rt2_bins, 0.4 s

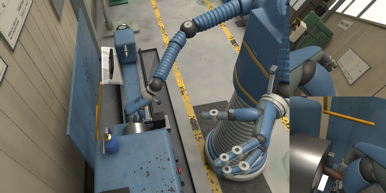R 900 135 88, 9 32 -94, 100 -3 8, 0, tips 27 65 197, 37 86 199, 7 81 198, -22 83 194. L 628 608 680, 98 -8 -18, -10 -99 -9, 154, tips 26 17 196, 37 -167 199, 7 -168 200, -22 -169 194. Camera 817 930 1316, 0 -64 -76, -98 14 -11

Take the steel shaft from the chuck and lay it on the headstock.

0 128 127 129 128 128 128 255 129 131 127 128 127 127 128 127 127 129 127 128 128 128 128 128 128 128 0 128 128 128 128 128 128 128 128 128 128 128 128
